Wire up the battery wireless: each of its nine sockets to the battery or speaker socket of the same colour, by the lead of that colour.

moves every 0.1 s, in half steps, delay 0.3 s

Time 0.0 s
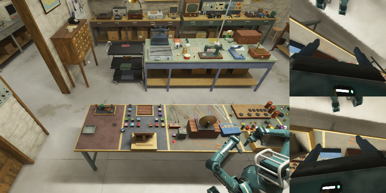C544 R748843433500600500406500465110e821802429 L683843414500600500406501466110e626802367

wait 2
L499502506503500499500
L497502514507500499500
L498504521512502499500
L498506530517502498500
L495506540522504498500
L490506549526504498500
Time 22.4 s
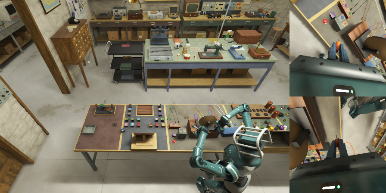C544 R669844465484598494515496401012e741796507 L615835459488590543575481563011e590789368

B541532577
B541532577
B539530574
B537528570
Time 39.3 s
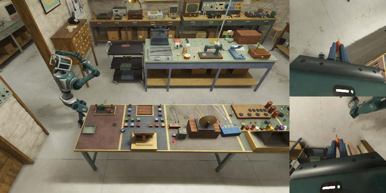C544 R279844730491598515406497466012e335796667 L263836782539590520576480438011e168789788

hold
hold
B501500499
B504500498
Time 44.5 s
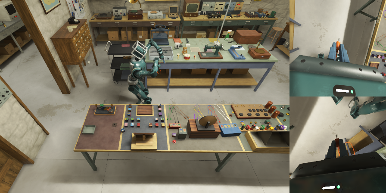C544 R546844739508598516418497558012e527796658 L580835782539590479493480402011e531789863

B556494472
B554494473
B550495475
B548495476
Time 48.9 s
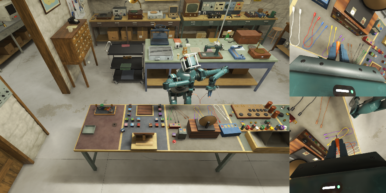C544 R644844605517598498528497596012e560796598 L695836588493590457405481475011e756789660

B501500499
B502501498
B503501496
B504502495
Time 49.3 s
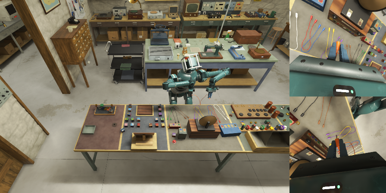C544 R643844603517598497531497595012e559796597 L694836583492590457404480478011e757789654

B505502494
B505502493
B506502492
B507503491
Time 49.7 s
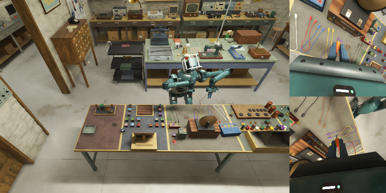C544 R643844602517598497532497595012e559796597 L693835582491590457404480479011e758789651

B508503490
B508503489
B508503489
B509503488
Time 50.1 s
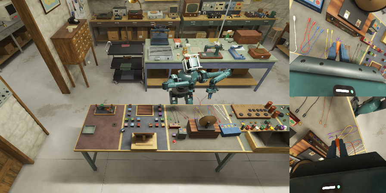C544 R642844599517598497535497594012e558796597 L692835578490590457404480481011e758789646

B509503487
B509503487
B510504487
B510504487
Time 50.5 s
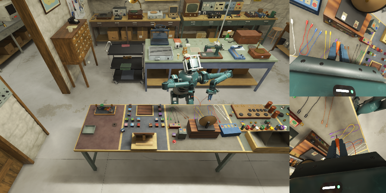C544 R641844596517598496538497593012e557796596 L691835573489590457403480485011e759789639

B510503487
B510503487
B510504486
B510504486
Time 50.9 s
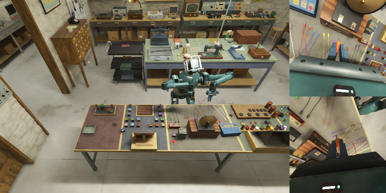C544 R640844592517598495542497591012e556796596 L689835567487590458403480489011e759789630

B509503487
B509503488
B509503488
B509503489
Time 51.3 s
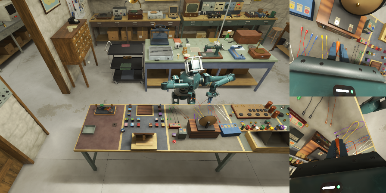C544 R639844588517598495545497589012e555796596 L686835561485590458402480493011e760789622

B508503490
B507503490
B506503490
B506502492
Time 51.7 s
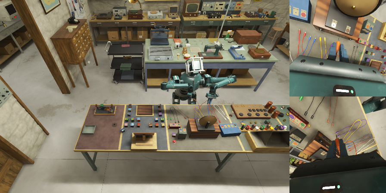C544 R638844585516598494548497587012e554796595 L684835556484590459402480496011e759789614

B506502493
B505502494
B504501495
B503501496
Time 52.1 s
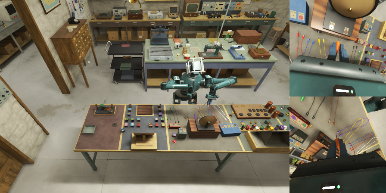C544 R636844583516598494551497586012e553796595 L682835553483590459402480499011e759789608

B502501497
hold
hold
hold
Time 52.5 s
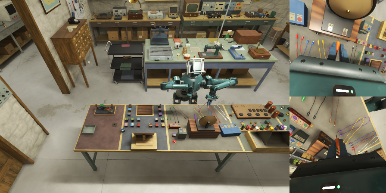C544 R636844581516598493552497585012e553796595 L681835550482590460402480501011e759789604

hold
hold
hold
hold
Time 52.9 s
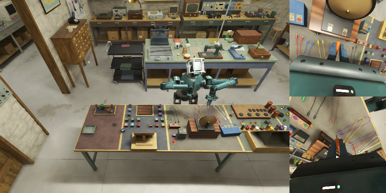C544 R636844581516598493553497585012e553796595 L681835550482590460402480501011e759789604

hold
hold
hold
hold
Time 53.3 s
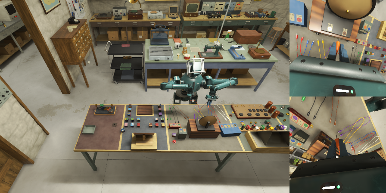C544 R636844581516598493553497585012e553796595 L681835550482590460402480501011e759789604

hold
hold
hold
hold
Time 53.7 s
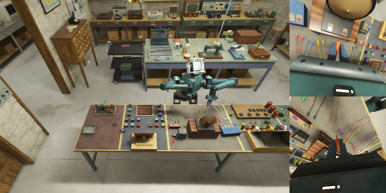C544 R636844581516598493553497585012e553796595 L681835550482590460402480501011e759789604

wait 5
B498501500
B488503500
B475506500
B467508500
B470507500
B484504500
hold
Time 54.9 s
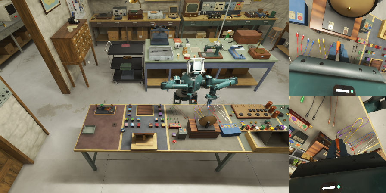C544 R637844585516598494553497585012e554796600 L682836554482590460402481501011e760789609

hold
hold
hold
hold
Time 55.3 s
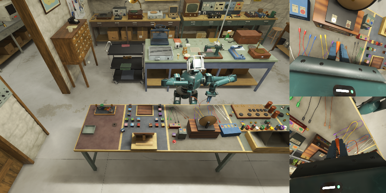C544 R639843595516598493553497585012e556796609 L684835564482590459402480501011e762789617

hold
hold
hold
hold
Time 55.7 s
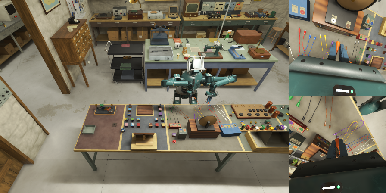C544 R639844594516598493553497585012e556796608 L684835563482590460402480501011e762789617

R485486499 L489518499495500497500
R469470500 L477538497489500494500
R448452500 L457562496483500489500
R433440499 L444580496479500484500
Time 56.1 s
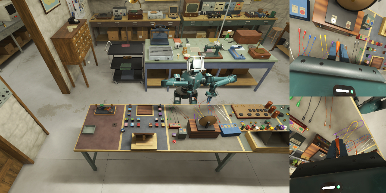C544 R639844594516598493553497585012e556796608 L684835563482590460402480501011e762789617

R436442498 L435590495478500486500
R449452498e474496534 L430592495481500488500e395500441
R469470500 L427594498485500490500e386512441
R482484500 L427592498488500494500e387530444
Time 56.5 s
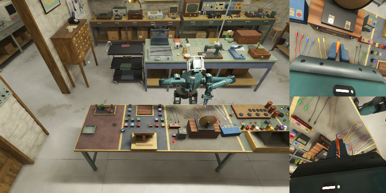C544 R629834594516598493553497585012e549797615 L676848562489586449401489502011e753787610

R491492500 L429594497489500494500e389546449
L432598496491500495500e394558456
L437602499495500497500e403568465
L442604499496500498500e410578474
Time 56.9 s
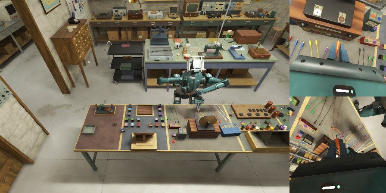C544 R621826594516598493553497585012e544796620 L660869561495579439400497503011e728790597

L448604496e422580482
L455598490498500499500e445592485
L474574473e478586486
L490546459e500558491
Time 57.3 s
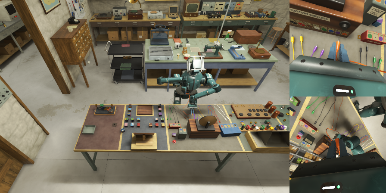C544 R620826594516598493553497585012e544796620 L645891561498576436400500503011e706805589

L501522464
L501510480
L501502489
hold
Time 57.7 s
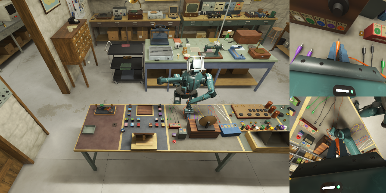C544 R620826594516598493553497585012e544796620 L638908556498576435400500503011e699821587

hold
hold
L500500500
hold
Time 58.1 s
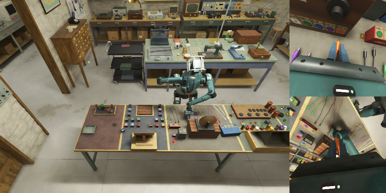C544 R620826594516598493553497585012e544796620 L639909553498576435400500503011e700823586

R499498497
hold
hold
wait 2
L500502491500498500500
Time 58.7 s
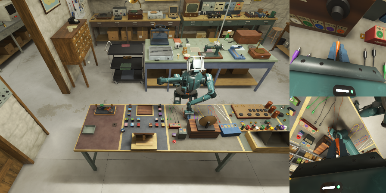C544 R620826593516598493552497585012e544796620 L639909553498576435400500503011e700823586

L498502483
L498502478
L498502478
L499500481
L498500486
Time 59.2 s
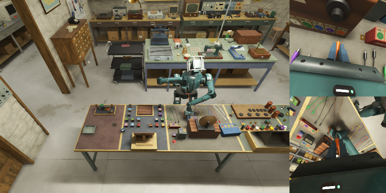C544 R620826593516598493553497585012e544796620 L638910551499576435400500502011e700823586

L500500487
L501500489
hold
hold
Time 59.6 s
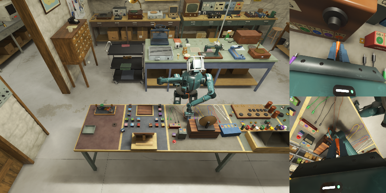C544 R620826593516598493553497585012e544796620 L638910547499576435400500502011e700824586

L499500488
L500500482e505510498
L499500479e508516497
L499500475e508518497
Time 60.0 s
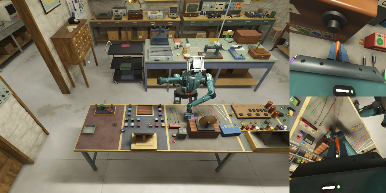C544 R620826593516598493553497585012e544796620 L638910546499576435400500502011e700825586

L500500470
L500500469
hold
hold
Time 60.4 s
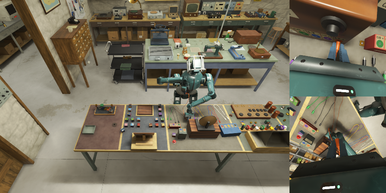C544 R620826594516598493553497585012e544796620 L638910544499577436400501502011e701827586

L500500482
L500500491
L501500498
L501500503
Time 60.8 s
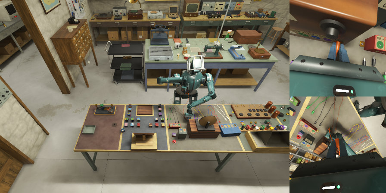C544 R620826594516598493553497585012e544796620 L638910543499578437400501502011e701828586

L500500504
hold
hold
L500500500
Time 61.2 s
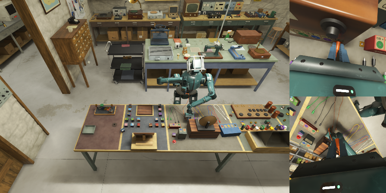C544 R620826593516598493553497585012e544796620 L638910543499576435400500502011e702828586

hold
hold
hold
L502500501500500500511
